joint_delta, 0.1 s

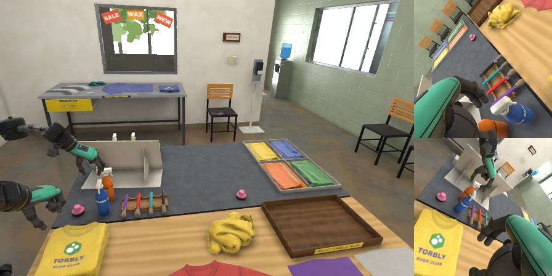R joints 67 107 -45 94 135 -77 -59, 392 -484 304, 15 4 -99, 63 76 13, 44, tips 15 17 124, 24 76 126, 6 77 125, -10 40 66, -21 39 60. L joints 101 -6 -80 64 58 -79 43, 565 -169 226, 6 13 -99, -90 44 1, 44, tips 14 -17 125, 24 -76 125, 7 -76 125, -10 -40 66, -21 -39 59. Torso joints 243. Base. Camera 421 -1167 806, 55 72 -41, 80 -59 4

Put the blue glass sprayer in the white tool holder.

R500500499501501500500499t500501500i500499500m500500500r500500499l500500500 L517468460436532547491501t500500500i500500500m500501500r500500499l500500500 B500500500
